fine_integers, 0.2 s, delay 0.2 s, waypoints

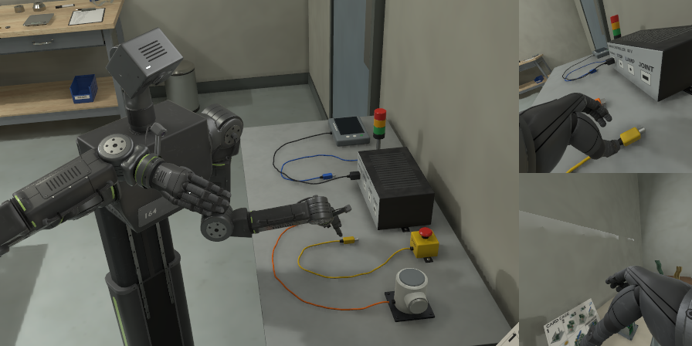R 452 -93 624, 52 66 -54, 85 -34 40, 81, tips 13 -10 103, 18 89 104, 3 90 105, -11 90 102, -24 88 86. L 214 525 56, 24 33 -91, 80 -60 0, 30, tips 12 -18 105, 20 -60 105, 5 -60 106, -8 -34 55, -18 -33 50. Base. Camera 1172 -607 1224, -64 55 -54, 68 73 -6
45192,-9308,62372,-19856,-16686,-13929,8060,1254,-1035,10329,1775,8899,10427,331,8962,10528,-1055,8990,10218,-2365,8785,8576,21377,52489,5605,-25942,-12966,-5516,2993,1240,-1776,10454,2026,-6027,10550,524,-6032,10578,-845,-3398,5541,-1804,-3268,4986,0,0,0

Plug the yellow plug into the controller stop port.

45241,-9308,62357,-19857,-16699,-13934,8060,1252,-1034,10329,1776,8898,10428,330,8961,10529,-1056,8989,10218,-2365,8784,8576,23053,54085,3320,-26089,-12746,-5605,2938,1268,-1837,10456,2009,-5953,10549,526,-6030,10581,-848,-3405,5497,-1785,-3268,4986,2,8,-7
